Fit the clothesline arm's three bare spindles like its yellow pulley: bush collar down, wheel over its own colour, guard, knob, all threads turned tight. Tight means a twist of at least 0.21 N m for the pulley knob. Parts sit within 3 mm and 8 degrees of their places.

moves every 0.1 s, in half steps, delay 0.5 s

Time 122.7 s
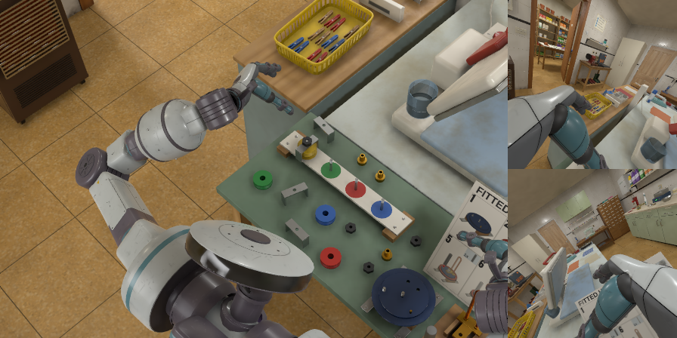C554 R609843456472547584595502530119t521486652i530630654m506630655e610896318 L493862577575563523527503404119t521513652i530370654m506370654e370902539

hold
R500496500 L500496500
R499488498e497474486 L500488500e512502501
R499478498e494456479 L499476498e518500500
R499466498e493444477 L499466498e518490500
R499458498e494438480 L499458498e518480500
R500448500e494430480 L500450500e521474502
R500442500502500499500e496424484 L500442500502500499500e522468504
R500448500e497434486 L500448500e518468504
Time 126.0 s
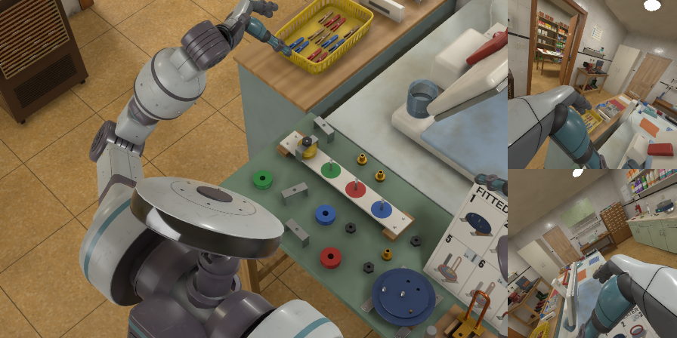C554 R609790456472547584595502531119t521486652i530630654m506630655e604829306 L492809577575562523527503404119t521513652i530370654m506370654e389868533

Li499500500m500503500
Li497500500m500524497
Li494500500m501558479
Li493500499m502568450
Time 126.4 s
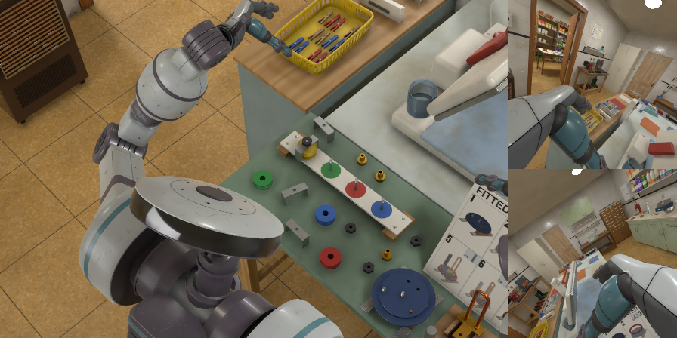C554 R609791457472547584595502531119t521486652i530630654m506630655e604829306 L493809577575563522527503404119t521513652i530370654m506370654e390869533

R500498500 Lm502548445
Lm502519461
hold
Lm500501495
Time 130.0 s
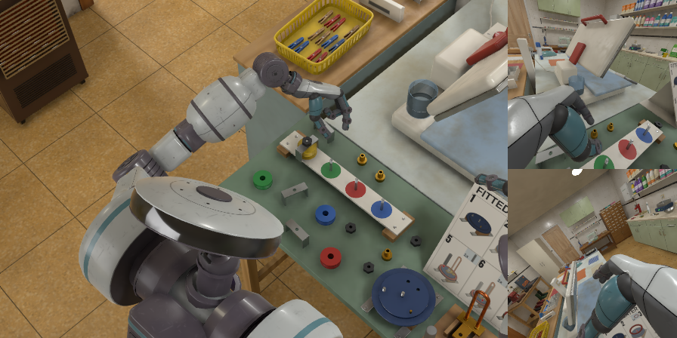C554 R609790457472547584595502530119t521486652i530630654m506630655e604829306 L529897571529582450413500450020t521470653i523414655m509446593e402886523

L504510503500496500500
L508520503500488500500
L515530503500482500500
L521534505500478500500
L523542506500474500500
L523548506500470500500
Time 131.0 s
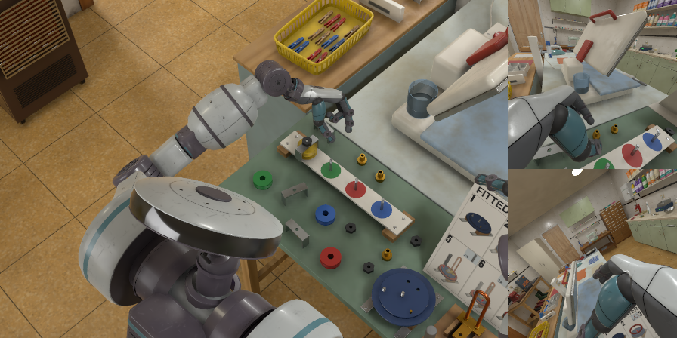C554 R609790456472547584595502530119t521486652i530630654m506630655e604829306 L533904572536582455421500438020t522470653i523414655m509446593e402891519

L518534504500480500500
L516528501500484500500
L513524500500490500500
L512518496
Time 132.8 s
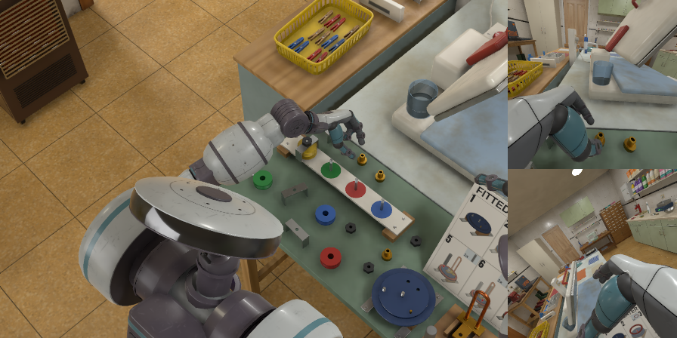C554 R609790456472547584595502531119t521486652i530630654m506630655e604829306 L545924574550581471450500414018t522469653i523415655m509446593e409904507

Lt500496500i500504500
Lt500496500i500504500
Lt500496500i500504500
Lt500496500i500504500
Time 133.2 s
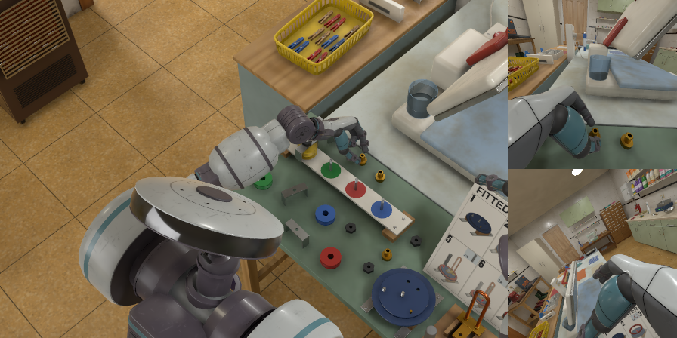C554 R609790456472547584595502530119t521486652i530630654m506630655e604829306 L548929572549582470450499414010t521463653i523420655m509446593e411905505

Lt500498499i500502499
Lt501492497i501508497m500500497
Lt501486495i502514495m500501496
Lt502483495i503516495
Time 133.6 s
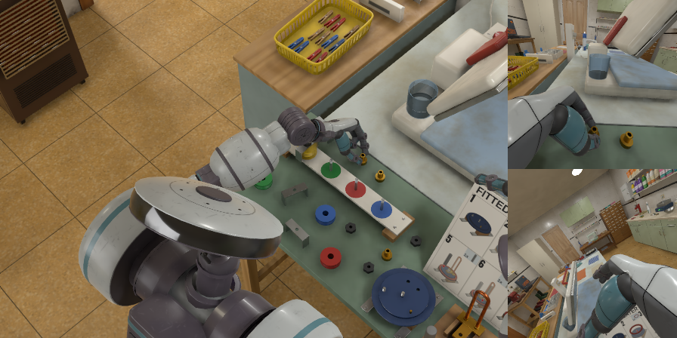C554 R609790456472547584595502531119t521486652i530630654m506630655e604829306 L548930572549582471450499414004t521459653i524425655m509446593e411905505

Lt502485495m500500496
Lt502485495m500500496
Lm500500496
L500496500m500500496
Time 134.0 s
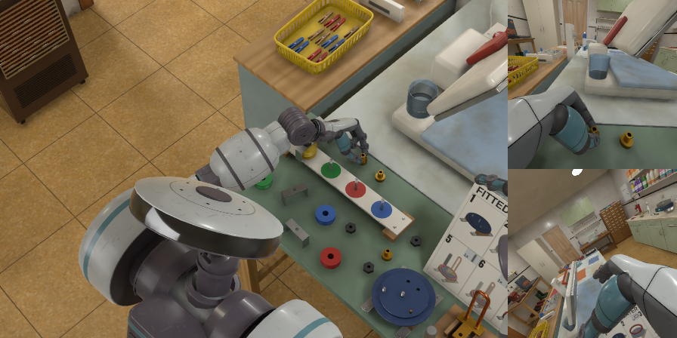C554 R609790457472547584595502531119t521486652i530630654m506630655e604829306 L548930572549582470450499414001t521457653i524426654m509445592e411905505

L499480498
L495462498500498500500m500500496
L482444491
L467436483500498500500m500500496
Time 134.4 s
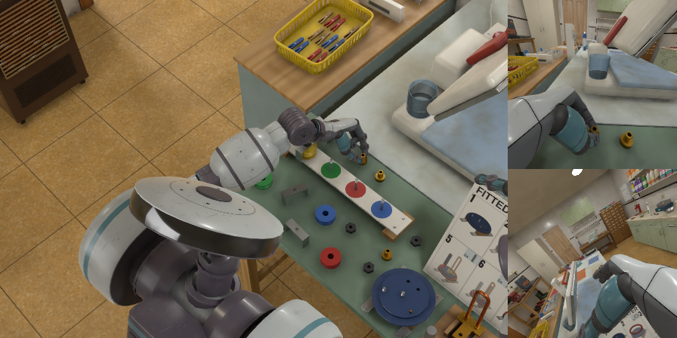C554 R609790457472547584595502531119t521486652i530630654m506630655e604829306 L548930572549582471450499414000t521456652i525427655m509446587e411905505

L453428475500496500500
L444428470m500499498
L439442468498498501500
L438460467498498501500
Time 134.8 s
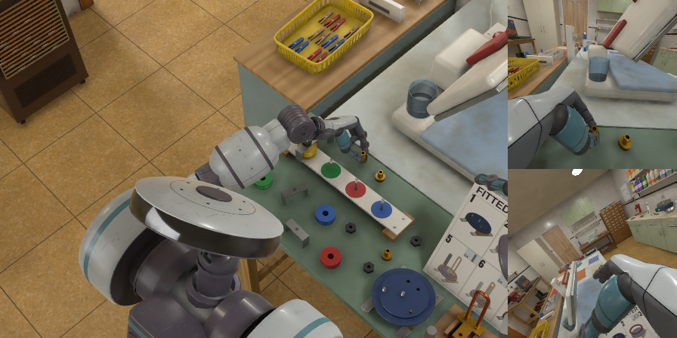C554 R610790457472547584595502531119t521486652i530630654m506630655e604829306 L547922571550582471450499413000t521456652i525427655m509446582e409904506

L443478468498498501500
L453488475498498501500
L469504484
L485514492
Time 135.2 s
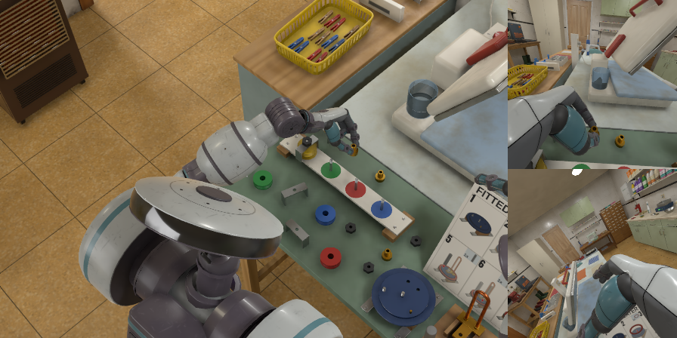C554 R609790456472547584595502531119t521486652i530630654m506630655e604829306 L537909566551582473453500412000t521456652i525427655m509445579e399902506

L494512496
hold
hold
L500500500
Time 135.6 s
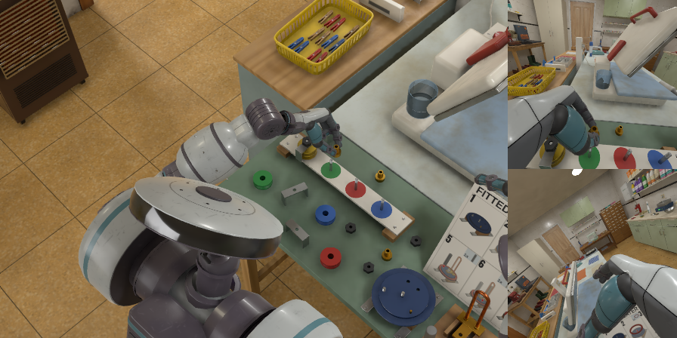C554 R609790456472547584595502531119t521486652i530630654m506630655e604829306 L526904560551582474455500411000t521456652i525427655m509445579e388902503

hold
hold
hold
hold
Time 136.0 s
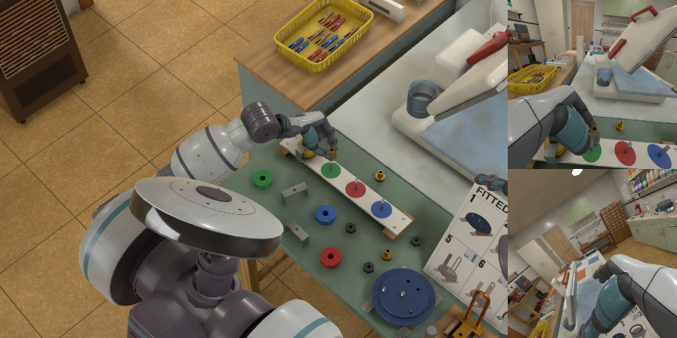C554 R609790457472547584595502531119t521486652i530630654m506630655e604829306 L525907559551582473454499411000t521456652i525427655m509445579e387902502

hold
L500502500t503485495m500499500
L500506500502498499500
L499510498
L499512498
L500510500
L500510500
L500512500
L500512500
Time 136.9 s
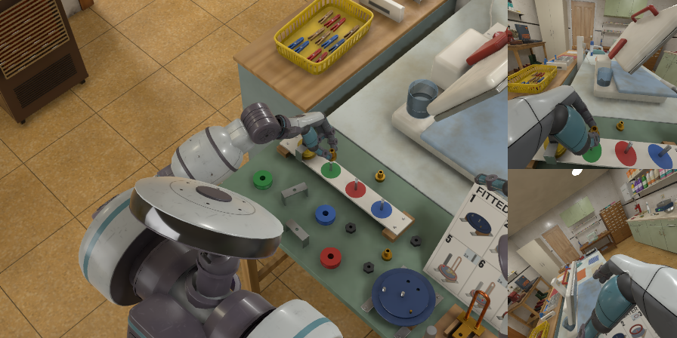C554 R609790457472547584595502531119t521486652i530630654m506630655e604829306 L525908559551582474455500411001t522456652i525427655m509444579e387903501

L500512500
L500512500
L500512500
L500510500
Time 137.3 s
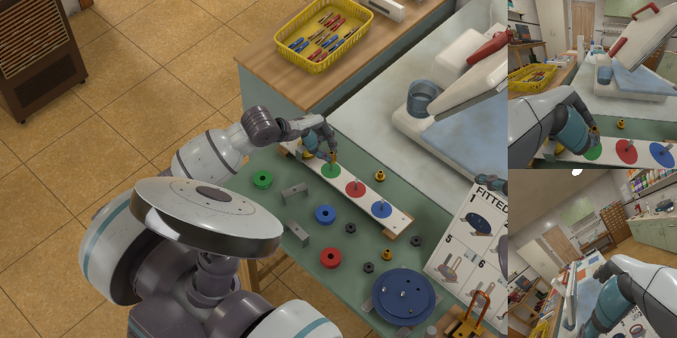C554 R609790457472547584595502531119t521486652i530630654m506630655e604829306 L525910559551582474455500411001t522456652i525427655m509444579e387903500

L500510500
L500512500
L500512500
L500512500
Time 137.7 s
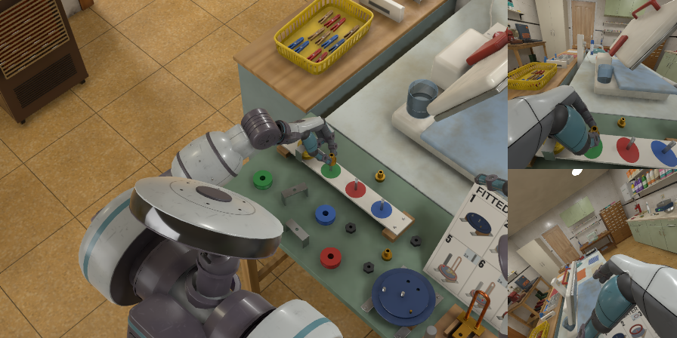C554 R609790457472547584595502531119t521486652i530630654m506630655e604829306 L525913559551582474455500411001t522456652i525427655m509444579e387904499

L500510500
L500510500
L500512500
L500512500
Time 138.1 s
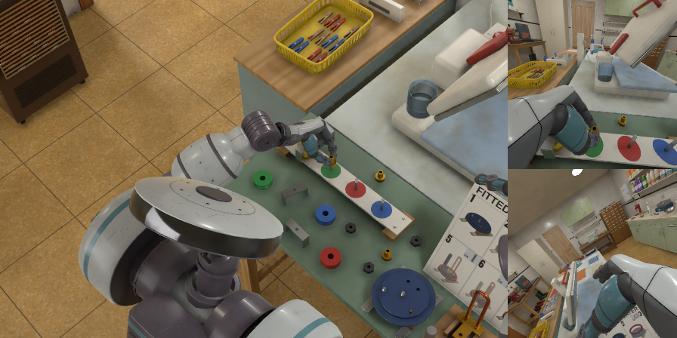C554 R609790457472547584595502531119t521486652i530630654m506630655e604829306 L525915559551582474455500411001t522456652i525427655m509444579e387904498

L500510500
L500510500
L500512500
L500512500
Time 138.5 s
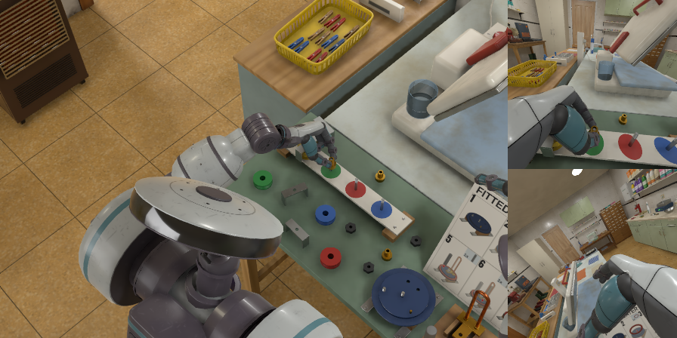C554 R609790457472547584595502531119t521486652i530630654m506630655e604829306 L525918559551582474455500411001t522456652i525427655m509444579e386905497

L500510500
L500510500
L500512500
hold
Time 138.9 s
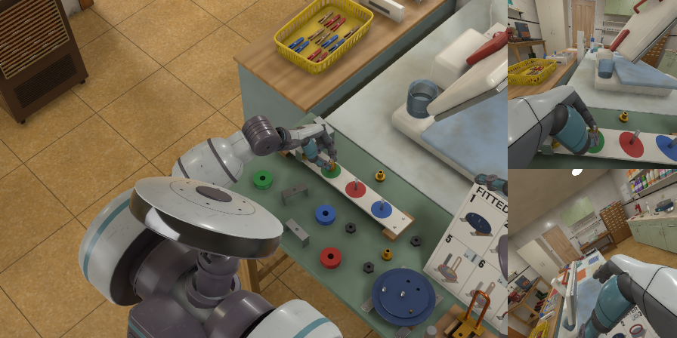C554 R609790457472547584595502531119t521486652i530630654m506630655e604829306 L525921559551582474455500411001t522456652i525427655m509444579e386905496

L500504500
L500500500
hold
hold
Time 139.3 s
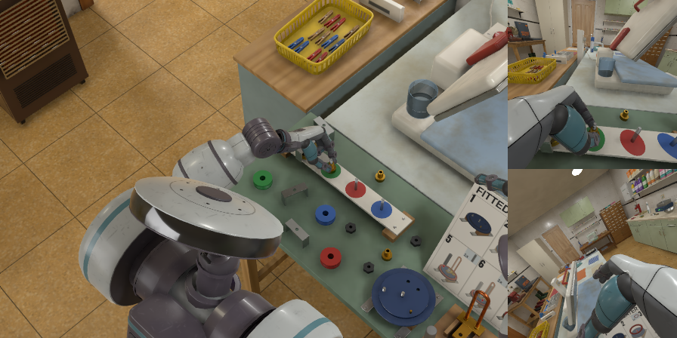C554 R609790456472547584595502531119t521486652i530630654m506630655e604829306 L525923559551582474455500411001t522456652i525427654m509444579e386906496

hold
hold
hold
Lt501492498i501509497
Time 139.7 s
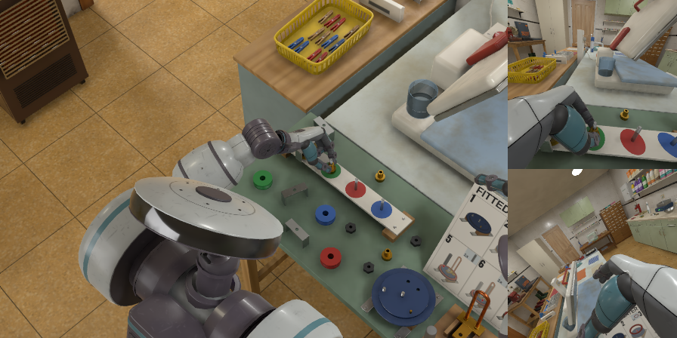C554 R609790456472547584595502531119t521486652i530630654m506630655e604829306 L525923559551582474455500411001t522456652i525427655m509444579e386906495

L500498500t500499500i500501500
Lt500501500i500499500
L500498500
L500498500t500500499i500499500
L500496500t500501500
Lt501504500i500496500
L500494500t500510500i498491499m500501506
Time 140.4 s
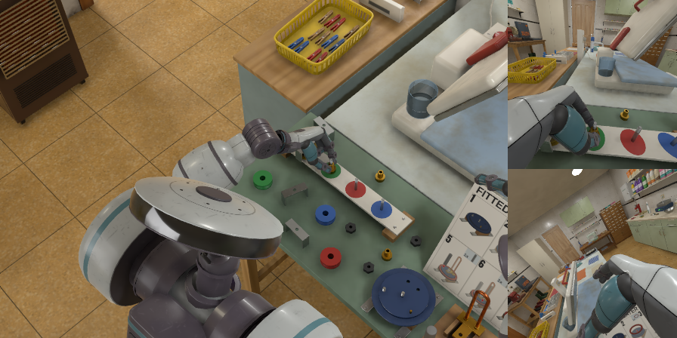C554 R609790457472547584595502531119t521486652i530630654m506630655e604829306 L525922559551582474455500411002t522458653i525426655m509444579e386906496

L496482502t500510501i498490500m500500507
L494466505m500500507
L499450507500498500500t499504500m500500504
L516444505m500500503
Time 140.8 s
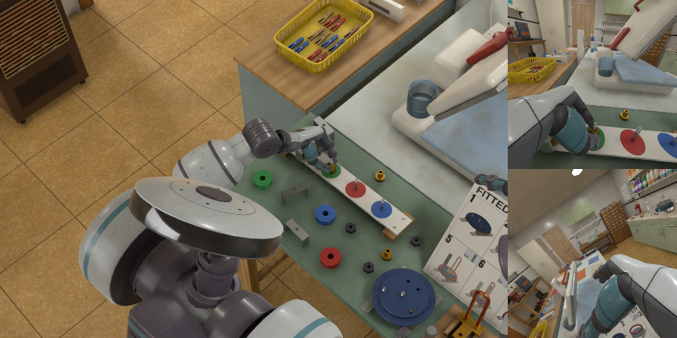C554 R609790457472547584595502531119t521486652i530630654m506630655e604829306 L525922559551582474455500411005t522459653i525424655m509444579e386906496

L550458501500496500500m500500503
L580482497500492500500m500500503
L591510494500492500500m500500503
L588530493500492500500
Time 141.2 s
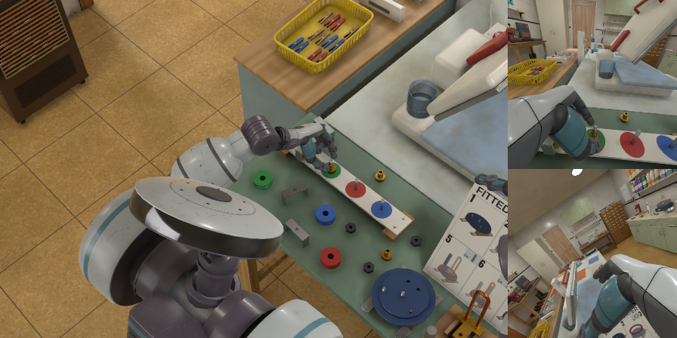C554 R609790457472547584595502531119t521486652i530630654m506630655e604829306 L524917560551582474455500411019t522469653i523414655m509445586e386904498

L573540494m500500502
L558542495502494499500
L546540497502494499500m500501502
L538534496
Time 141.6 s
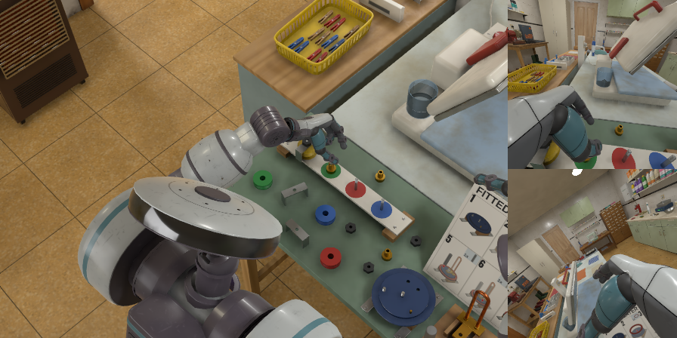C554 R609790457472547584595502530119t521486652i530630654m506630655e604829306 L536910560553582476459500409021t521470653i523414655m509445590e401907501

L528526497
L518520495500498500500
L507512496
hold
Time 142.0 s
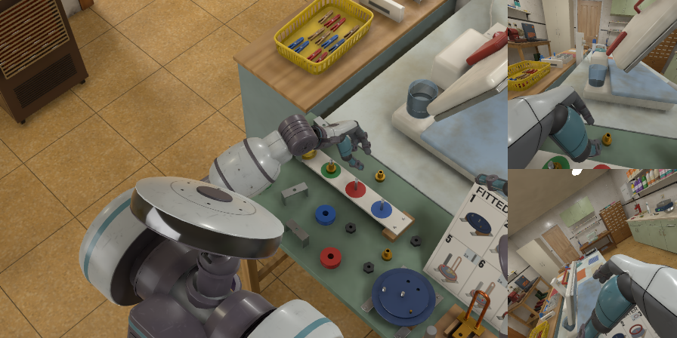C554 R609790457472547584595502530119t521486652i530630654m506630655e604829306 L551918559554582478463499407021t521470653i523414655m509445592e414911497

hold
hold
hold
hold
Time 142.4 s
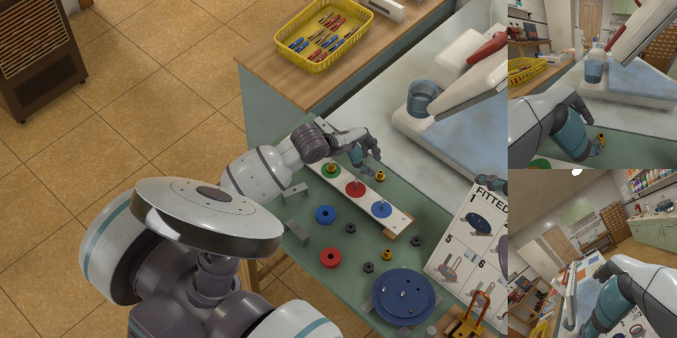C554 R609790457472547584595502530119t521486652i530630654m506630655e604829306 L556923559554581479464500407020t521470653i523414655m509446593e418912495

hold
L506508499t500498501i500504500
L513518495t500496500i500505500
L517524494t500496500i500506500
L515524494t500495500i501506500
L512520494t500496500i501506500
L509514495t500496500i501506500
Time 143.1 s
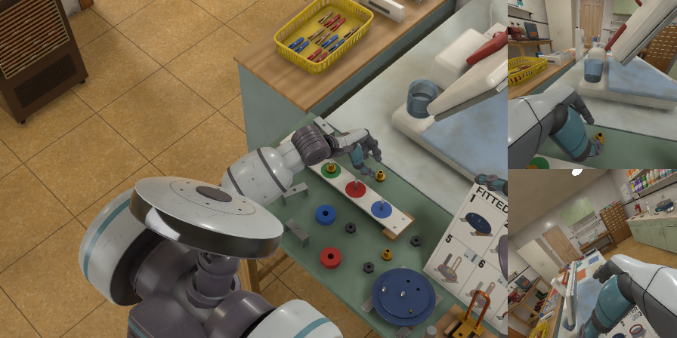C554 R609790456472547584595502531119t521486652i530630654m506630655e604829306 L556924558554581479464500407020t521470653i523414655m509446593e418913495

Lt500496500i501505500
Lt500496500i501505500
L500500500t500496500i501505500
Lt500495500i500505500
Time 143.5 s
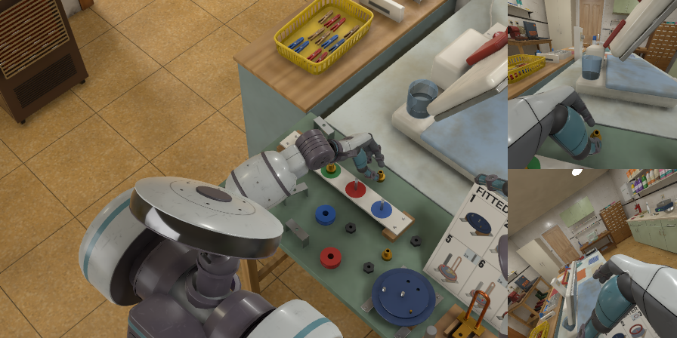C554 R609790457472547584595502530119t521486652i530630654m506630655e604829306 L559929557554581479464500407012t521465653i523421655m509446593e420914493

Lt500495499i500506498m500500499
Lt501488496i501512495m500500496
Lt502483494i503517493
Li503516494m500500496
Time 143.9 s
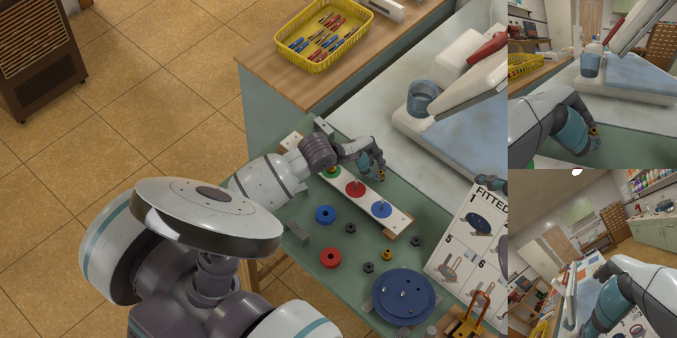C554 R609790456472547584595502531119t521486652i530630654m506630655e604829306 L560930557554581479464500407005t522461653i524427655m509446593e421914492

Lt503483495i503517494m500500496
Lm500500496
Lm500500496
hold
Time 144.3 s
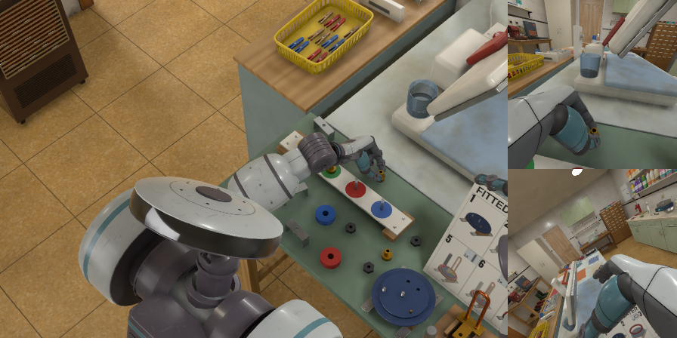C554 R609790456472547584595502531119t521486652i530630654m506630655e604829306 L560930557554581479464500407002t521459653i524429655m509446591e421914492

L500498500m500500496
L499482498
L494462496m500500496e493492513
L482446487
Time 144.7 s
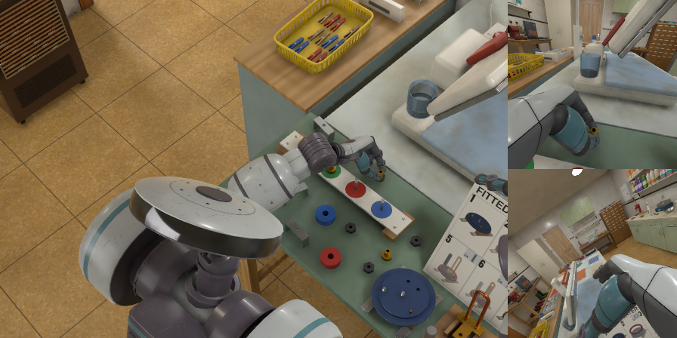C554 R609790456472547584595502531119t521486652i530630654m506630655e604829306 L560930557554581479464500407001t520459653i525429655m509446586e421914492

L467442474m500499498
L454436463498500501500
L448430459
L449434461498500501500
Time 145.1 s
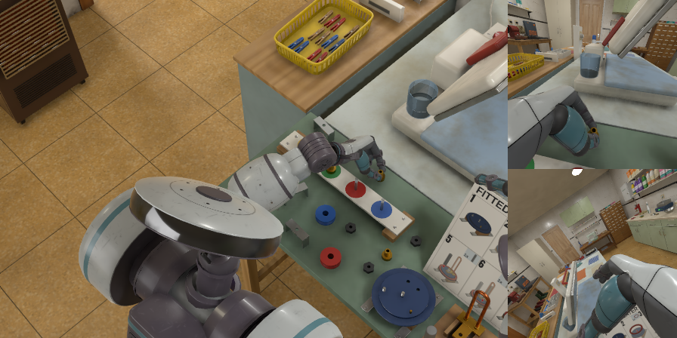C554 R609790457472547584595502531119t521486652i530630654m506630655e604829306 L560927557554581479464500407001t520459653i525429655m509446581e420913494

L455446465
L464462474
L471482479496500502500
L484504486
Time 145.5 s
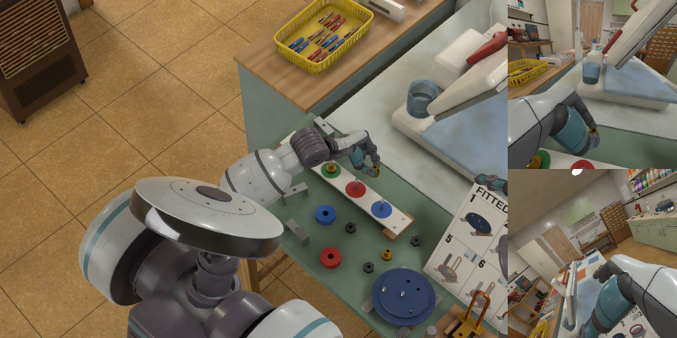C554 R609790457472547584595502531119t521486652i530630654m506630655e604829306 L552914551554582480465500406001t520459653i525430655m509445579e413913494

L495516496t505483495e486500498
L500514500
hold
hold
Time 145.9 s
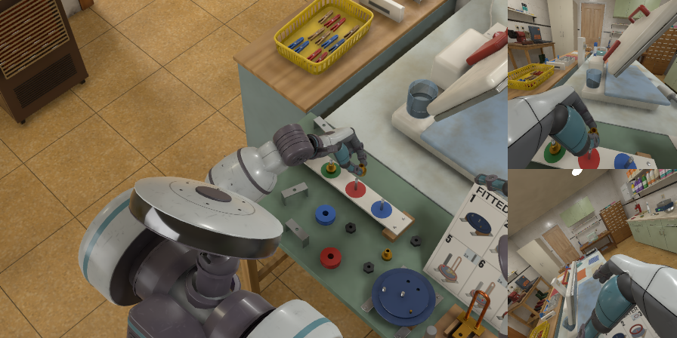C554 R609790456472547584595502531119t521486652i530630654m506630655e604829306 L543904544554582479465499406001t520459653i525430655m509445579e407913493

hold
hold
hold
L500502500
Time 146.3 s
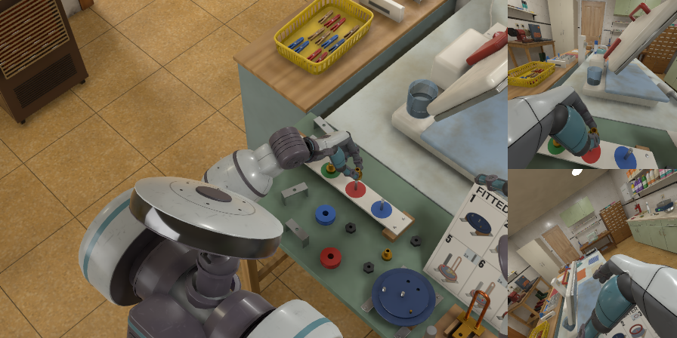C554 R609790457472547584595502531119t521486652i530630654m506630655e604829306 L542906543554582478465498406001t521459653i525430655m509445579e406913493

L500504500502500499500
L500506500
L500508500
L500510500
L500512500
L500510500
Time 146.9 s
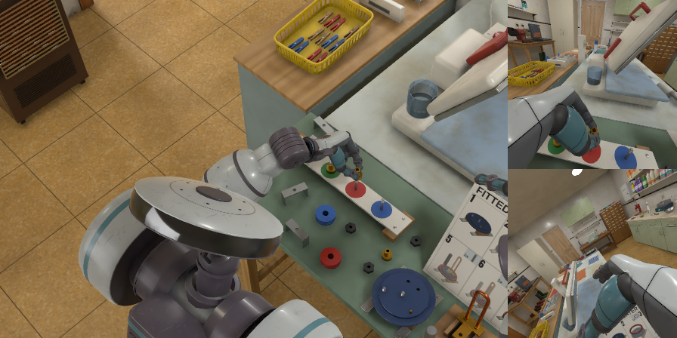C554 R609790457472547584595502531119t521486652i530630654m506630655e604829306 L542907543554582479465498406001t521459653i525430655m509445579e405913492

L500510500
L500510500
L500512500
L500512500
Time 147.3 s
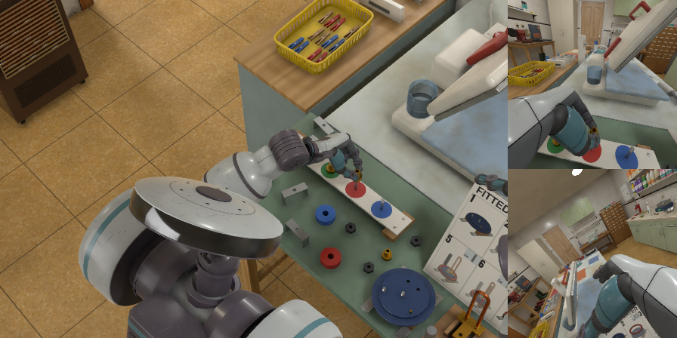C554 R609790457472547584595502531119t521486652i530630654m506630655e604829306 L542909543554582479465499406001t521459653i525430655m509445579e405913491

L500512500
L500510500
L500510500
L500512500
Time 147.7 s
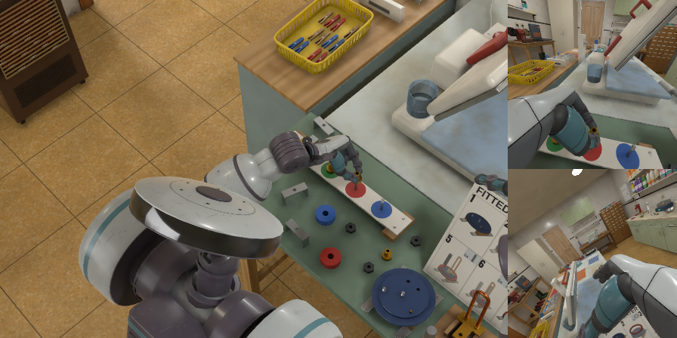C554 R609790457472547584595502531119t521486652i530630654m506630655e604829306 L542911543554582479465499406001t521459653i525430655m509445579e404914490

L500512500
L500512500
L500510500
L500512500
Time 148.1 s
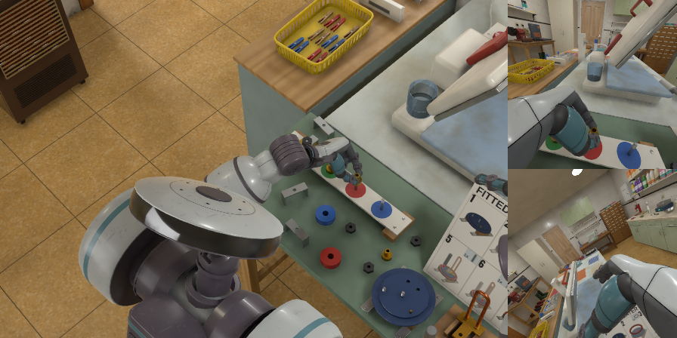C554 R609790457472547584595502531119t521486652i530630654m506630655e604829306 L542914543554582479465499406001t521459653i525430655m509445579e404914489

L500510500
L500510500
L500510500
L500512500
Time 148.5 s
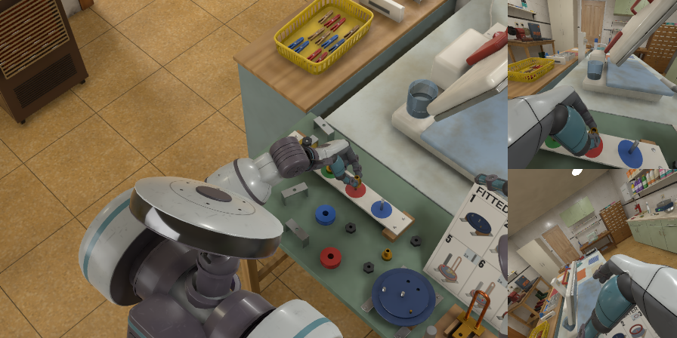C554 R609790457472547584595502531119t521486652i530630654m506630655e604829306 L542916543554582479465499406001t521459653i525430655m509445579e403915488

L500512500
L500512500
L500512500
L500512500
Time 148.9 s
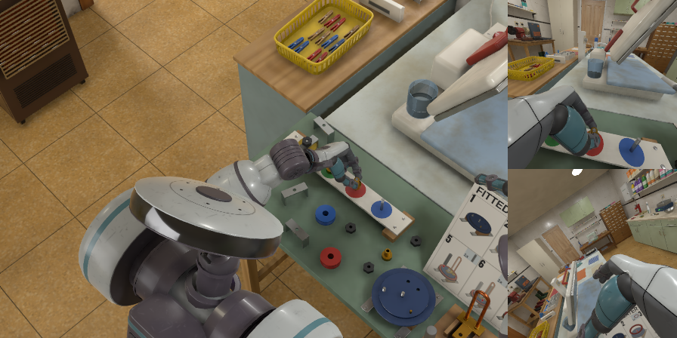C554 R609790457472547584595502531119t521486652i530630654m506630655e604829306 L542919543554582479465499406001t521459653i525430655m509445579e403915487

L500512500
L500508500
L500500500
hold
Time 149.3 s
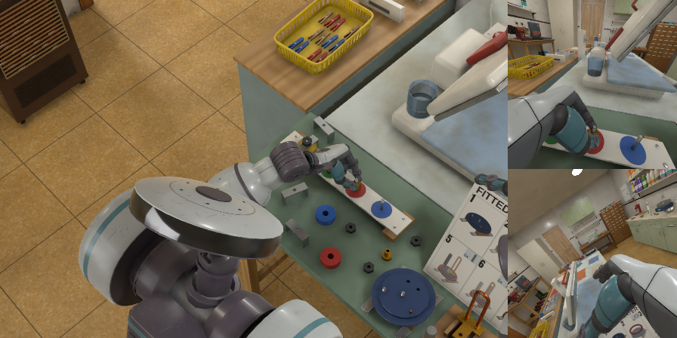C554 R609790457472547584595502531119t521486652i530630654m506630655e604829306 L542921543554582479465499406001t521459653i525430655m509445579e403915486

hold
hold
hold
hold
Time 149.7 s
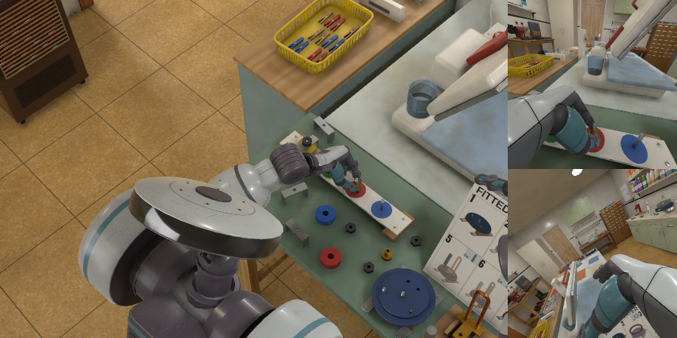C554 R609790456472547584595502531119t521486652i530630654m506630655e604829306 L542922543554582479465499406001t522459653i525430655m509445579e402916486

Lt504484495i502515494
L500500500t502492498i501507498
L500498500t500501500i501500500
Li500499500
L500496500
Lt500501500i499499500
L500496500i500499500
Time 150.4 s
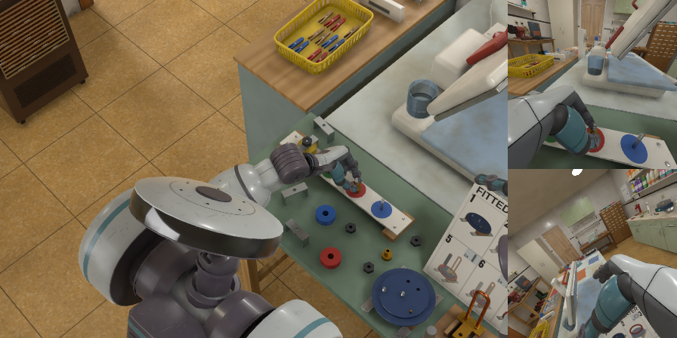C554 R609790456472547584595502531119t521486652i530630654m506630655e604829306 L542922543554582479465499406002t522459653i524429655m509445579e402916486

Lt500505500i499494500m500500501
L498494501t500508500i499489500m500499505
L495480503501502502500t500510500i498488500m500501505
L492464502t500506500m500501509
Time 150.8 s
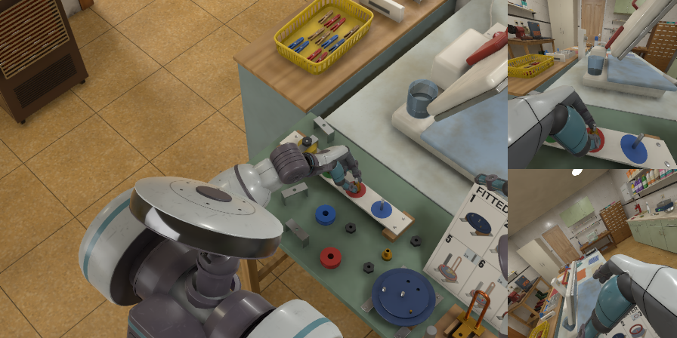C554 R609790457472547584595502531119t521486652i530630654m506630655e604829306 L542922543554582479465499406004t522461653i524428655m509445579e402916486

L492450488t500502500m500501507
L497444468500502500500m500499505
L511458438m500500503
L527480412501504502500m500500503
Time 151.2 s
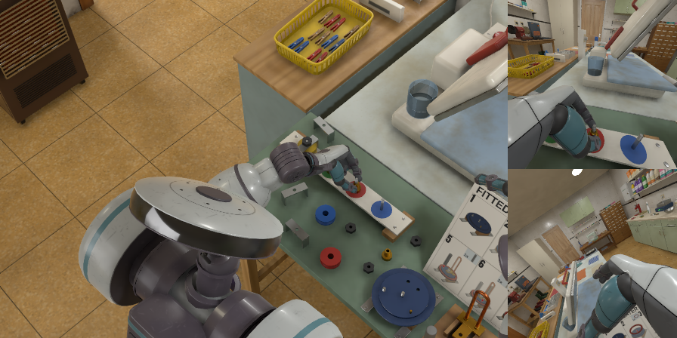C554 R609790456472547584595502531119t521486652i530630654m506630655e604829306 L542921543554582479465499406014t521467653i523420655m509444582e402915487

L536500399501506502500
L536512399e525522460
L534526404501504502500
L532534409501504502500
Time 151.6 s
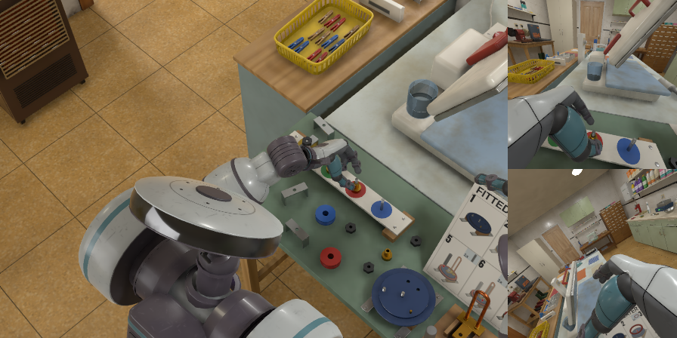C554 R609790457472547584595502531119t521486652i530630654m506630655e604829306 L541910539553582479464499407021t521470653i522414655m509445590e404915488

L530536417500504500500
L524538429500504500500
L520534443
L517528455500502500500
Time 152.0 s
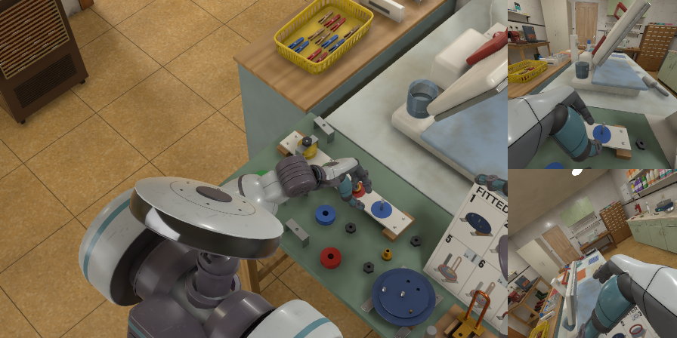C554 R610790456472547584595502530119t521486652i530630654m506630655e604829306 L548911517552583478461500408020t521470653i522414655m509446592e409920479

L514524470500502500500e501504484
L512520485
L506512495
hold
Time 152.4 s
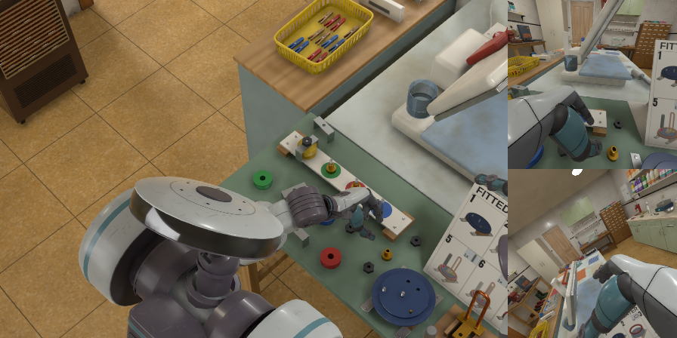C554 R609790456472547584595502531119t521486652i530630654m506630655e604829306 L554919501550583477459500409020t521470653i522414655m509446592e412924468

hold
hold
hold
hold
